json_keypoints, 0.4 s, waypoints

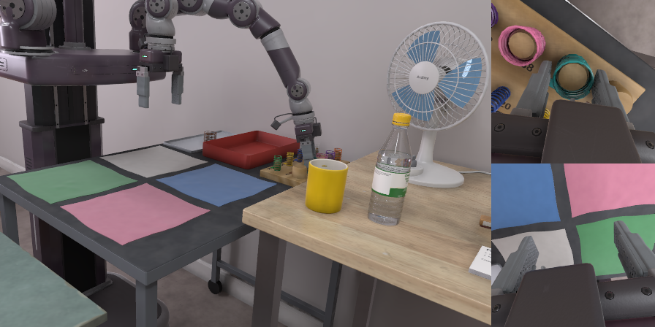R 350 -12 245, 0 0 -100, 0 -100 0, 94. L 560 407 56, 24 11 -96, 40 -92 0, 51. Base. Camera 1157 -701 421, -58 76 -30, 78 62 7
{"right": {"points": [350.4, -12.0, 364.8, 350.2, 44.8, 244.7, 350.2, -69.2, 244.9]}, "left": {"points": [531.1, 393.9, 171.4, 574.5, 374.2, 55.7, 546.1, 439.5, 55.8]}, "base": [0.0, 0.0, 0.000]}

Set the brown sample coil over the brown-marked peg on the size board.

{"right": {"points": [350.2, -12.1, 364.9, 350.0, 44.8, 244.8, 350.0, -69.2, 244.9]}, "left": {"points": [531.3, 394.2, 177.9, 575.0, 374.6, 62.2, 546.5, 439.9, 62.3]}, "base": [0.1, -0.1, 0.000]}
